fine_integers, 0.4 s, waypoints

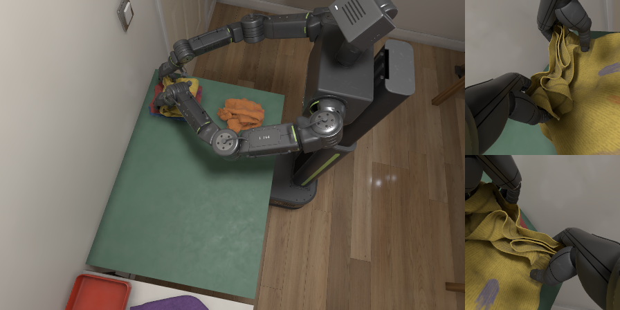R 679 -54 70, -9 -2 -100, 96 26 -9, 19, tips 13 23 105, 18 55 107, 3 53 106, -12 54 103, -23 68 92. L 652 65 69, -9 2 -100, -96 26 10, 26, tips 13 -31 105, 17 -70 106, 4 -69 105, -10 -71 103, -23 -73 92. Base. Camera 328 646 1155, 1 -36 -93, -98 -19 7
67922,-5438,7044,-18786,-24447,1068,1853,1303,2298,10473,1806,5488,10719,339,5334,10608,-1163,5393,10332,-2331,6816,9189,65214,6470,6888,18713,-24482,-1167,2564,1336,-3140,10471,1720,-7006,10594,373,-6921,10496,-1038,-7136,10251,-2321,-7281,9182,0,0,0

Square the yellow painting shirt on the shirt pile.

68385,-5302,7203,-18979,-24614,754,3889,1227,1284,10398,1776,6544,10562,339,6534,10508,-1065,6545,10207,-2292,6749,9187,66551,6081,7042,18760,-24550,-932,5236,1202,-455,10379,1728,-6983,10569,290,-6950,10575,-1041,-6966,10251,-2318,-7254,9189,10,-3,-1
